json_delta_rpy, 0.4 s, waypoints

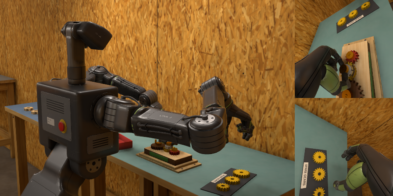R 427 -396 1041, 3 -1 -100, 94 -35 4, 67, tips 15 6 124, 24 88 125, 6 88 125, -10 40 66, -21 39 59. L 441 -50 926, 0 -1 -100, -41 91 -1, 10, tips 17 -30 106, 18 -64 108, 6 -45 63, -10 -41 57, -22 -41 51. Base. Camera -696 -1158 1453, 66 72 -20, 74 -67 0

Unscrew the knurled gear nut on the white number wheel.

{"right": {"position": {"x": -0.1, "y": 0.6, "z": 0.2}, "thumb": {"thumb_x": 0.1, "thumb_y": -0.3, "thumb_z": 0.0}, "index": {"index_x": 0.0, "index_y": 0.2, "index_z": 0.0}, "middle": {"middle_x": 0.1, "middle_y": 0.3, "middle_z": 0.0}, "ring": {"ring_x": -0.1, "ring_y": -0.1, "ring_z": 0.3}, "little": {"little_x": -0.6, "little_y": 0.0, "little_z": -0.3}}, "left": {"position": {"x": -1.9, "y": 1.4, "z": 0.0}, "rotation": {"roll": 1.0, "pitch": -0.1, "yaw": 40.4}, "grip": 0.00, "thumb": {"thumb_x": 1.3, "thumb_y": -6.4, "thumb_z": -2.7}, "index": {"index_x": 1.1, "index_y": 8.1, "index_z": -3.8}, "middle": {"middle_x": 0.0, "middle_y": 0.0, "middle_z": -0.1}, "ring": {"ring_x": 0.0, "ring_y": -1.9, "ring_z": -0.9}, "little": {"little_x": 0.0, "little_y": -0.9, "little_z": 0.1}}}
